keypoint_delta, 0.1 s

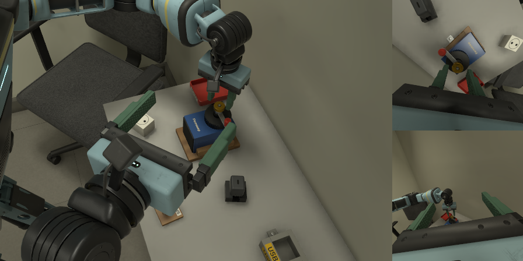R 3 388 301, 52 7 85, 85 -12 -51, 110. L 89 723 619, 0 100 0, -83 1 55, 42. Base. Camera 884, 3 81 59, 100 -4 0

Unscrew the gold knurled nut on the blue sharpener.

R500500500 L500517500500500500500500500 B500500500
